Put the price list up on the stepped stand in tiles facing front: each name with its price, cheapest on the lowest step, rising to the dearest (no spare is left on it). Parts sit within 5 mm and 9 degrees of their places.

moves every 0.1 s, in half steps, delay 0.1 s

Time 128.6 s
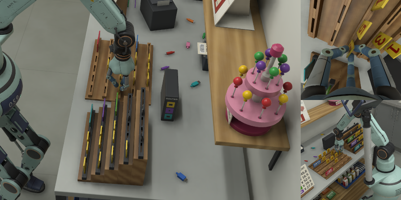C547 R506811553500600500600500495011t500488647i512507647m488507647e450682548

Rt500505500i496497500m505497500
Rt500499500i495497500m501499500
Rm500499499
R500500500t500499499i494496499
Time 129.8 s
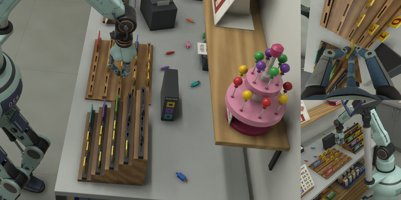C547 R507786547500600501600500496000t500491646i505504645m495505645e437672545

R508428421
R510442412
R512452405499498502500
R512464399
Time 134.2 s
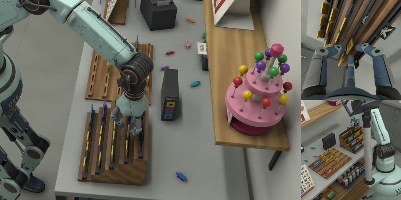C547 R515775480499600501600501495029t500476646i519512646m481511646e443683520

R495506597
R493522604500500500500
R493524604
R492524602
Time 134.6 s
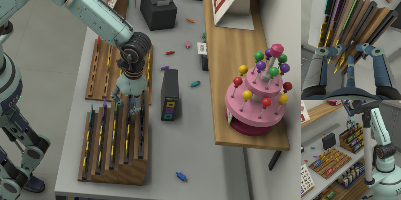C547 R514776501499600500600501495030t500476646i519512646m480512647e440677530

R493524606
R495524604
R493524604
R492524602
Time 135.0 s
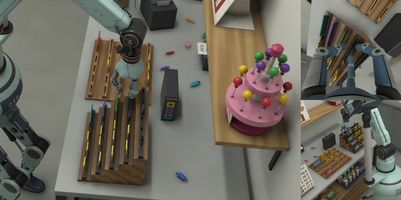C547 R512781523499600500600501495030t500476646i519512646m480512647e439675538

R493522604
R495524604
R494524602
R492524602
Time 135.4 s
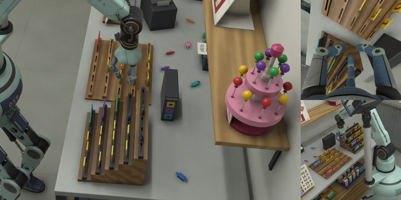C547 R511787546499600500600501495030t500476646i519512646m480512647e440675546

R493524604
R492524602
R492528602
R494538593
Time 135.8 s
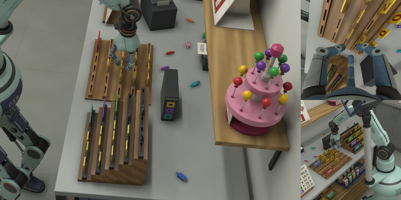C547 R509792568499600500600501495030t500476646i519512646m480512647e443677555

R495550576
R499546546501498498500
R499538519
R499522502
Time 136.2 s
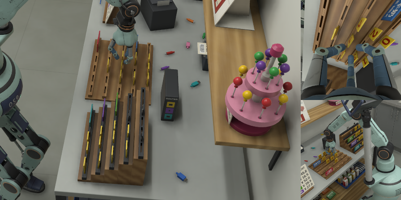C547 R508801582500600500600500496030t500476646i519512646m480512647e448681561

R500512500
R500506500
hold
hold
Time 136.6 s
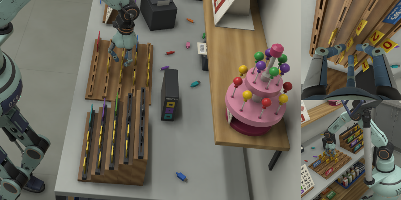C547 R508804582500600500600500496030t500476646i519512646m480512647e448682561

hold
R498510501500502500500t500504500i497497500m504497500
R498522501
R500528500t500504500i497498500m505497500
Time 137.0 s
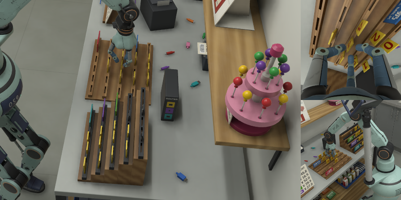C547 R508806582500600500600500495025t500479646i518510646m482510647e449683561

R499526498t500504500i496498500m505497500
R499520498t500504500i496498500m505497500
R500514500t500504500m505497499
Rt500504500i496498500m505497499
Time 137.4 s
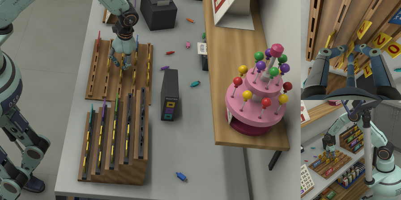C547 R508811582500600500600500495015t500484646i514508646m488507647e452685562

Rt500504500i496498500m505498500
Rt500504500i496498500m504498500
Rt500505500i496498500m504498500
Rt500499500i496498500m500499500
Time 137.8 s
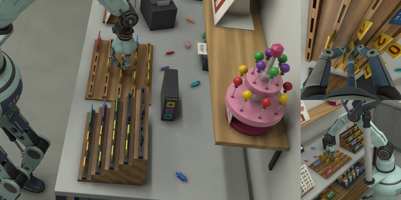C547 R508811582500600500600500495006t500488647i510506647m492505647e452685562

R500498500t500499500i496497500
R500494500i495497500
R500478500t500501499i497498499m501499499
R499460498t500512494i488492491m514492491
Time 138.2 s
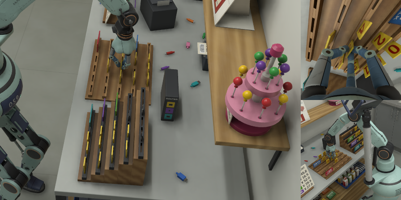C547 R508809582500600500600500495005t500486647i506504647m491505647e451684561

R501436487t500522487i477486480m526485480
R502418472501500502500t500528482i470482471m533481470
R504416449
R506424427
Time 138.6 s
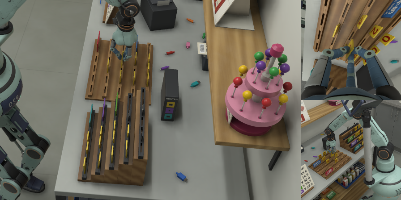C547 R508793576500600501600500496000t500489645i505503645m495503645e443677556

R509440414m530482472
R508452406
R509462400498498501500
R508468398
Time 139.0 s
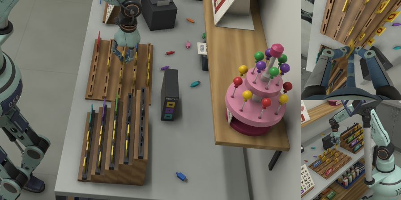C547 R510782556499600501600501496000t500489645i505503645m495503645e437672548

R509472395
R510472397
R508472398
R508472398
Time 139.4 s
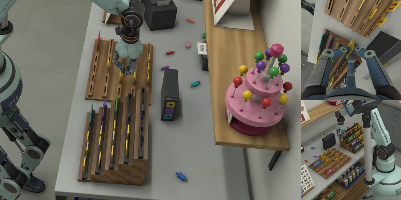C547 R512775533499600501600501496000t500489645i505503645m495503645e436672541

R508472398
R508472398
R509472395500498500500
R509474395
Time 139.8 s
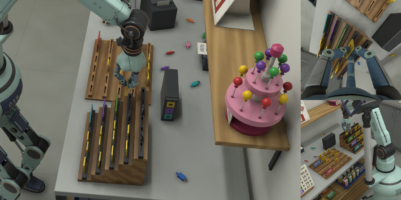C547 R513769511499600501600501497000t500490645i505503645m495503645e437674533

R509482395498500501500
R507496400
R506526419
R504550443
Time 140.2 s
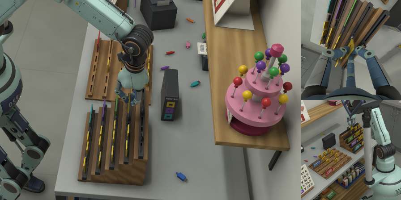C547 R515769490499600501600501497000t500490645i505503645m495503645e441679524

R504550472
R502534491
R500520500
R501510502
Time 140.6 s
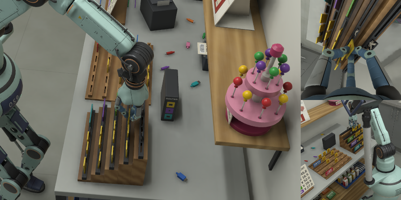C547 R515777486499600501600501497000t500490645i505503645m495503645e444682522

R501506502
hold
hold
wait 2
R500506500502498499500
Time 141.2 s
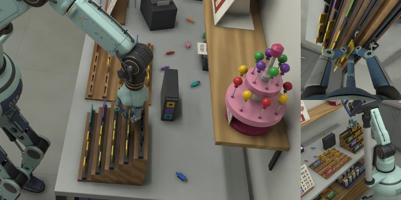C547 R515778486499600501600501497000t500490645i505503645m495503645e444683522

R500510500
R500514500
R500516500
R500518500
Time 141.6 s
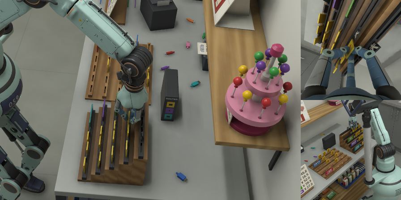C547 R515781486499600501600501498000t500490645i505503645m495503645e445683521

R500518500
R500514500
R500510500
R500506500
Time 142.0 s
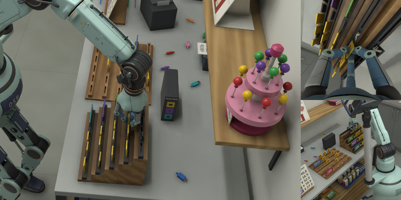C547 R516784486499600501600501498000t500490645i505503645m495503645e446684521

hold
hold
Rt500520488i477486480m524486480
R500498500t500507497i491495495m509495495
Rt500499500i501500500m499500500
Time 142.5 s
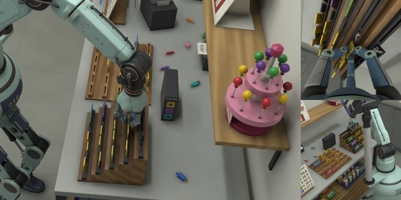C547 R516784486499600501600501498000t500489646i505504645m494504645e446685521

Rt500497500i503501500m497501500
Rt500495499i504502499m496502499
R500494500t500488499i512507500m489506500
R500478500t500487500i512507501m489506501
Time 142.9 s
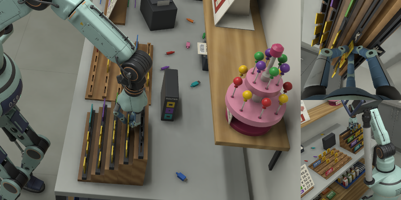C547 R516783486499600501600501498011t500483645i509506645m490506645e446684521

R500460506t500494501
R500450529m495503501
R500452558
R495476585i501500500
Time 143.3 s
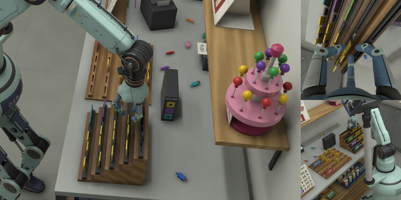C547 R516774493499600501600501498029t500476646i519512647m481511647e442680525

R489506599i501500500
R484520603
R480522604
R478522604500502500500
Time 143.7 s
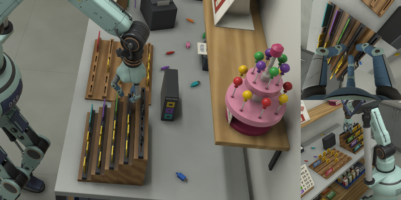C547 R512777515499600501600501498030t500477646i520512647m480511647e438674534

R477522602
R479522602
R482522603502500499500
R486524604
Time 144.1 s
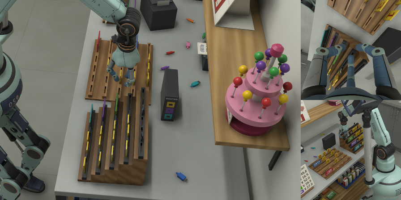C547 R508781537500600500600500497030t500477646i520512647m480511647e435672542

R493524604
R501522604
R510522605
R517522601
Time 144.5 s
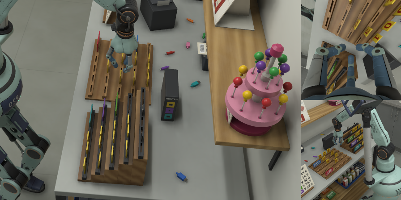C547 R508786560500600500600500497030t500477646i520512647m480511647e438673550

R523524602
R527524600
R531522601
R535522598
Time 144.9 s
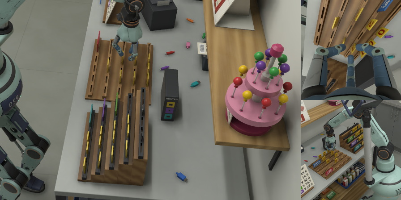C547 R513791582499600500600501497030t500477646i520512647m480511647e446680559

R535522600
R531522599
R527524600499502498500
R523526600
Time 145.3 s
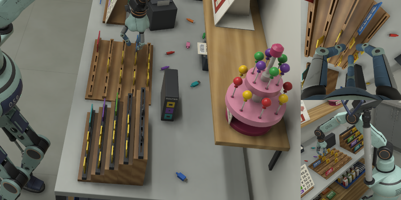C547 R521796603500600500600500496030t500477646i520512647m480511647e453690571

R516528591
R509530560
R503528530
R501518510
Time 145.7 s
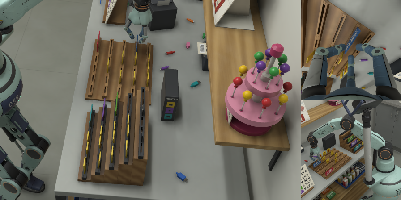C547 R523803617500600499600500496030t500477646i520512647m480511647e457698580

R501510504
R501504502
R501502502
hold
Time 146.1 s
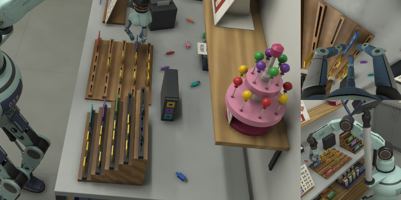C547 R523804618500600500600500496030t500477646i520512647m480511647e458699580

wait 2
R500510500t500505500i496497500m505497500
R500520500502500501500
R500526500t500505500i496497500
R499526498500500500500t500505500i495498500m505497500
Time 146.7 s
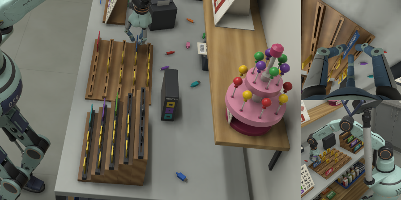C547 R523807618500600501600500496022t500481647i517509647m484509647e459701580

R499520498t500505500i495498500m505497500
R502512499t500505500i495498500m505497500
R500506500t500505500i495497500m505497500
R500502500t500505500i496497500m505497500
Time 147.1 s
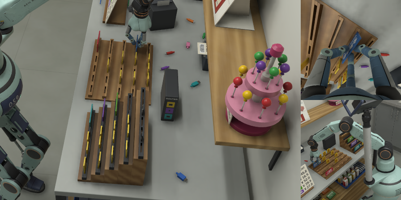C547 R523811618500600501600500496011t500487647i512507647m489506647e460702581

Rt500505500i495497500m505497500
Rt500500499i495497499m500499499
Rt500499499i494496499
R500500500t500507497i493495496m509494495
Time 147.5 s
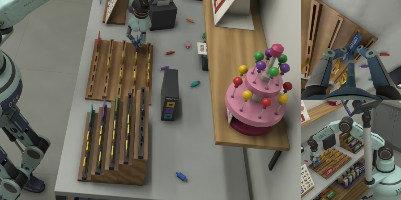C547 R523811618500600501600500496005t500488647i508505647m492506648e460702581

R500494500t500519491i481488486m522487486
R500476500t500528483i472483474m532482474
R499456496t500529480i469481469m533480470
R497430484i470481470m532480469
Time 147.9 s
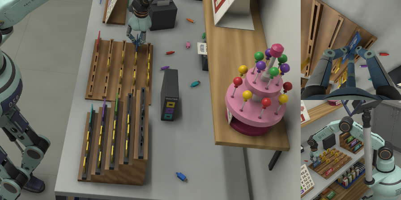C547 R523807618500600501600500496000t500490647i505504646m495504646e458699580

R494416466t500528481
R489420439
R480432416
R470450404
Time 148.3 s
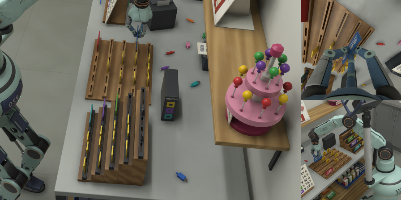C547 R521791608500600501600500496000t500490646i505504646m495504646e451687571

R463466400501498502500
R459476400
R459482400
R464482396
